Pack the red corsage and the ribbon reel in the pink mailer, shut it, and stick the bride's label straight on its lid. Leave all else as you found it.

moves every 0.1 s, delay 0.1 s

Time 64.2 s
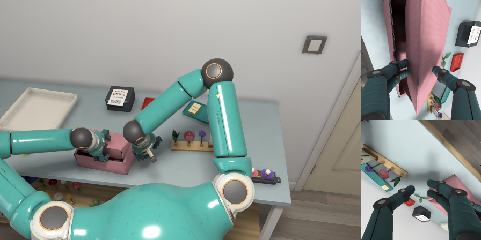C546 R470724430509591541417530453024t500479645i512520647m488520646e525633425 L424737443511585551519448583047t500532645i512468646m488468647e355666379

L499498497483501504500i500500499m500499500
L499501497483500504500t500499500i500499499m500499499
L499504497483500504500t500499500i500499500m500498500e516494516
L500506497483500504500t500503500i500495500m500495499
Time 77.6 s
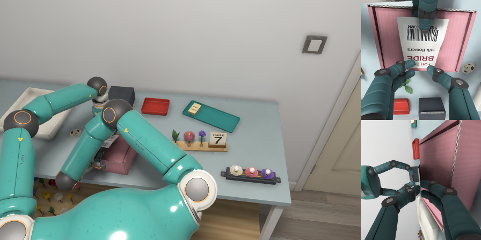C546 R419734444523537590492593463000t500492645i512505646m488506646e453660411 L422735463500600500403500523023t500521645i512480647m488481647e382663403

L500516498
L500510499
L500504500
hold
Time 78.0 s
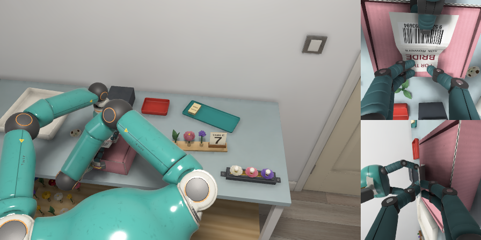C546 R419735444523538590492593463000t500492645i512505646m488506646e453660411 L422740463500600500403500523023t500521645i512480646m488481647e382665403

hold
hold
L500501500
L500502500
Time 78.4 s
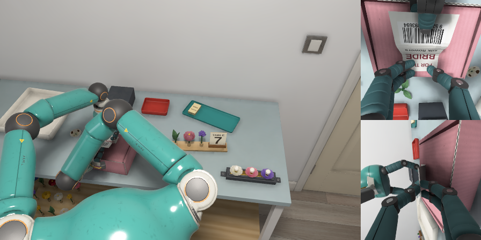C546 R419735444523538590492593463000t500492645i512505646m488506646e453660411 L422740463500600500403500523023t500521645i512480646m488481647e382666403

L500503500
L500503500
L500503500m500499500
L500503500
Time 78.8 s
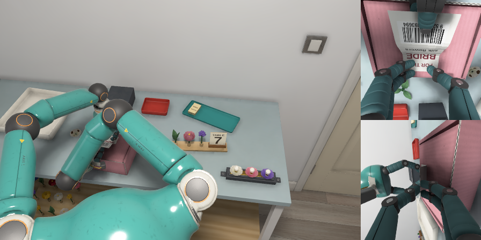C546 R419735444523538590492593463000t500492645i512506646m488505646e453660411 L422741463500600500403500523023t500521645i512481646m488481646e382666403

hold
Lm500498501
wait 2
Rt500504498i500497498m500498499 Li500499500
Rt500499500i500499500m500499500 Li500499501
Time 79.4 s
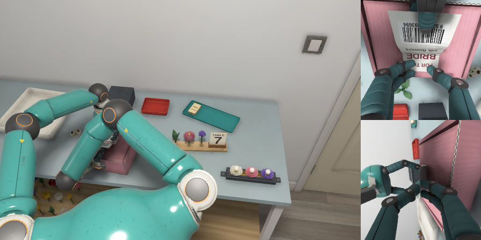C546 R419735444523538590492593463000t500492645i512506646m488505646e453660411 L422741463500600500403500523023t500521645i512481646m488481646e382666403

Rt500498500i500502500m500502500 Lt500501501m500497502
Rt500497500i500503500m500503500
Rt500497500i500505500m500504500 Li500498501
Rt500494500i500509500m500508500 Li500498500
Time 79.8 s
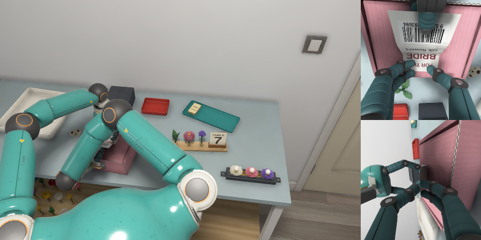C546 R419735444523538590492593463000t500490645i512507646m488507646e453660411 L422741463500600500403500523023t500521646i512481647m488481646e382666403

Ri500510500
Ri500509500 Lt500501500m500496501
Ri500507500 Li500499500
Ri500505501m500501501 Li500501500
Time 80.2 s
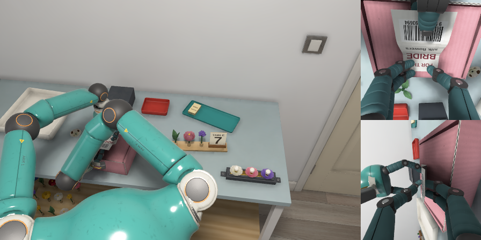C546 R419735444523537590492593463013t500484645i512515646m488515646e453660411 L422741463500600500403500523024t500521646i512479647m488481647e382666403

R498498495
R496494487i500501501 Lm500495501
R495492480t500499500i500497500e491492486
R496492477i500496500e487487478 Li500501500
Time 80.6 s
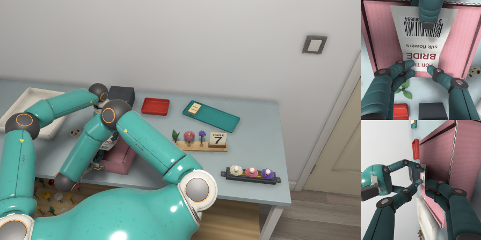C546 R418733441523538590492593463017t500484645i512520647m488516647e452659410 L422741463500600500403500523024t500521646i512479647m488481646e382666403

R498498474499500501500e488491480 Lm500495502
R502507472497499501500e493497489
R505516473495499501500 Li500501500
R505522477496499501500
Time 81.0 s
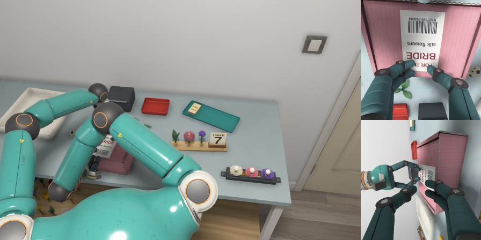C546 R417733430522540589491592462016t500483645i512516647m488516647e448655403 L422741463500600500403500522024t500521646i512480647m488480646e382666403

R503527485497500501500
R501532493 Lm500496502
R500528499
R500520501 Li500499500
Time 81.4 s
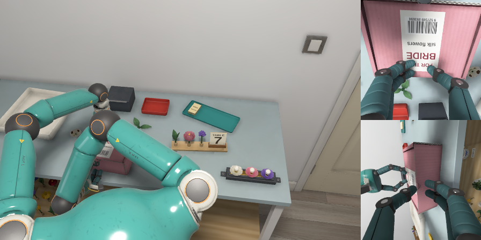C546 R418744423521544588490590457015t500483645i512516647m488516647e444663402 L422741463501600500403500523024t500521646i512481647m488480646e382666403

R500511501
R500505500
hold
hold
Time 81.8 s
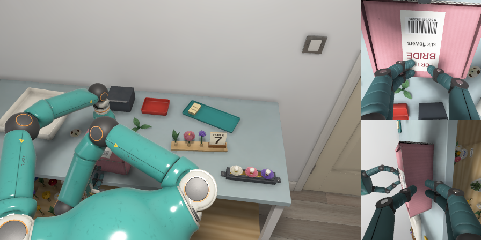C546 R418750423521544588490590458015t500483645i512516647m488516647e443668402 L422741463501600500403501523025t500522646i512480647m488480647e382666403

hold
R501502507
R502504514
R503505516
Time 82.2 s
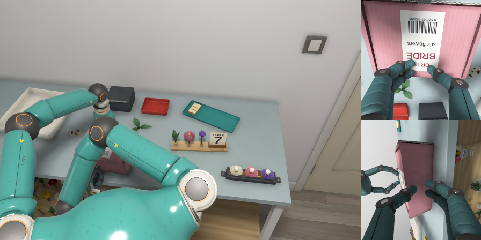C546 R419751425521544588490590457015t500483645i512516647m488516647e443668402 L422741463501600500403501523025t500522646i512480647m488480647e382666403

R503504514500499500500
R502503509
R501501504
Lm500496501
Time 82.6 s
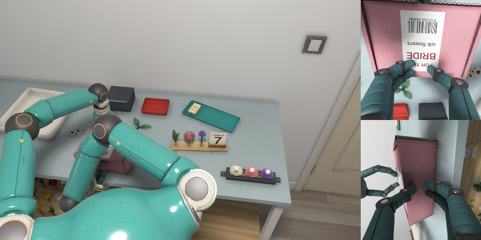C546 R420752430520544588490590457015t500483645i512516647m488516647e445669405 L422741463501600500403501523025t500522646i512480647m488480647e382666403

R500500501
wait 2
L500503499t500499500
Rt500500501 L498504493
L497504486
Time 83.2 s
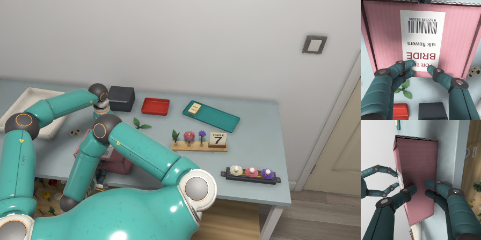C546 R420752430520544588491590457015t500483645i512516647m488516647e445669405 L422741463501600500403500523024t500521646i512480647m488480646e382666403

L495504482
L495504482
L495504483
L494504482t500501500m500498502
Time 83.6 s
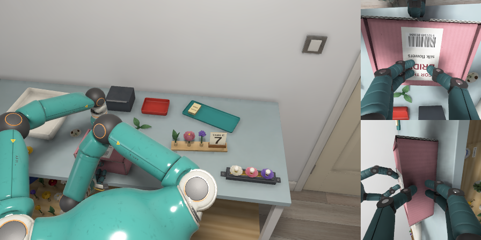C546 R420752430520544588491590457015t500484646i512516647m488516647e445669405 L421741456501600501403501523024t500520646i512480647m488479646e376663401

L494503482
Rt500499500 L495503482
L495504482
L495504482
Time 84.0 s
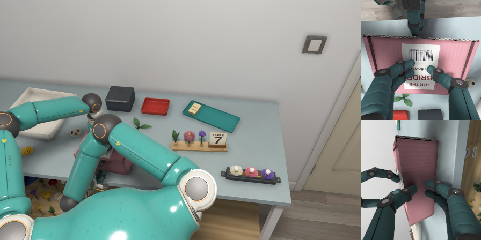C546 R420752430520544588491590457015t500484646i512516647m488516647e445669405 L419741449501600501403501523024t500521646i512480647m488480647e371660399

L494504482
L495503483499500501500
L496503489m500497501
hold
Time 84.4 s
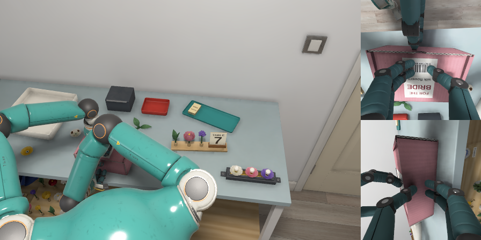C546 R420752430520544588491590457015t500484645i512516647m488516647e445669405 L418741442501600501403501523024t500521646i512480647m488480647e366658396

Rt500498500
hold
R500500499t500497500i500501500m500501499 L499502499t500502500i500498500m500496500
R500499491t500497501e496497493 L499490500t500510500i500490500m500486500
R500496482t500496501i500503500m500502500 L498474502m500485500
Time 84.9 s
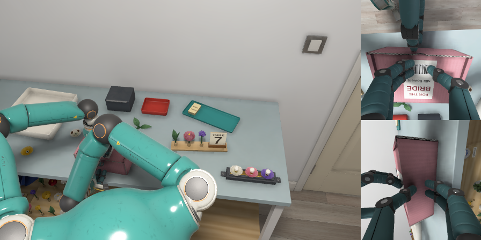C546 R420752429520544588490590457017t500482645i512516647m488516647e445669405 L417741441500600500403500523027t500522646i512479647m488478647e365658395

R509488479t500491500i500510500m500510500 L494463512m500491500
R520480482 L488463522m500499500
R528474488e507467497 L485464529m500503500
R531473491e507463493 L484466531
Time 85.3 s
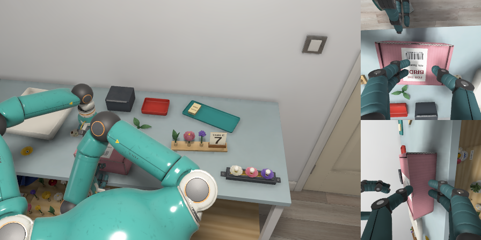C546 R425746421520544588491590457033t500474646i512524647m488524647e445664403 L414726448500600500403500523045t500531646i512470647m488467647e366653394

R526478492500501500500e507473496 L487473524
R517486494 L492483516
R508493498 L495492509
hold
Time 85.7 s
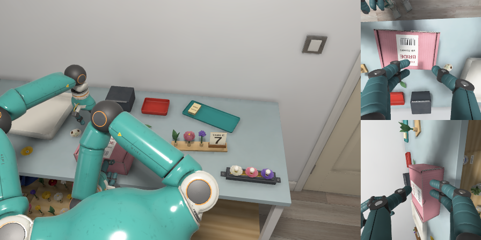C546 R435737418520544588490590457036t500473645i512526647m488526647e448652401 L409716457500600500403500523045t500531646i512470647m488469647e370651395

R500499500
L500499500
hold
hold
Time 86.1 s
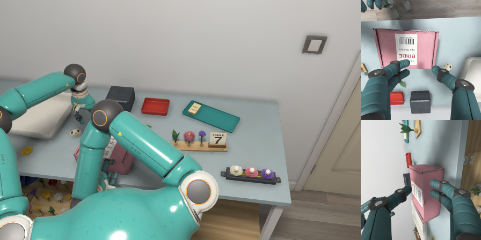C546 R435737418520544588490590457036t500473645i512526647m488526647e448651401 L408716458500600500403500523045t500531646i512470647m488469647e370651395

hold
hold
hold
hold
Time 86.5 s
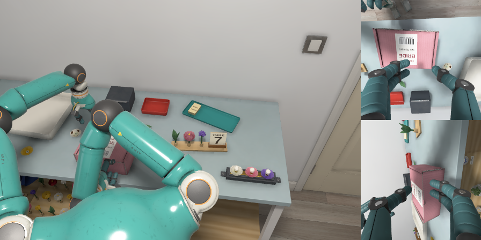C546 R435737418520544588490590457036t500473645i512526647m488526647e448651401 L408716458500600500403500523045t500531646i512470647m488469647e370651395

hold
hold
hold
hold
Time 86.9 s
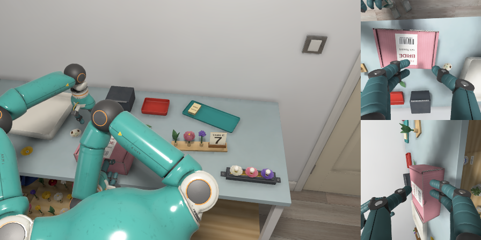C546 R435737418520544588490590457036t500473645i512526647m488526647e448651401 L408716458500600500403500523045t500531646i512470647m488469647e370651395

done
